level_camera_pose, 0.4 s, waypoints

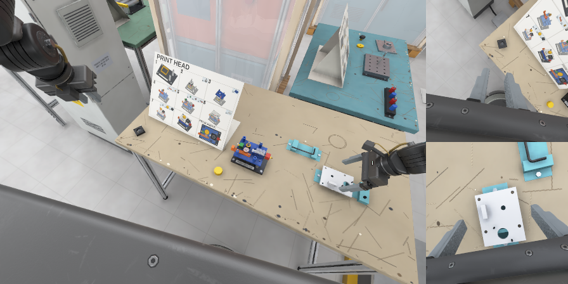R 482 638 299, -38 91 19, 44 0 90, 110. L -353 378 418, -6 92 38, 99 0 15, 27. Base. Head 14 55. Camera 1573, 0 82 57, 100 0 0
R621659325462591519544500590110 L412595354494592538599500515027 B500500500 E500500

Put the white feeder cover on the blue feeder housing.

R620672325462591519545500589110
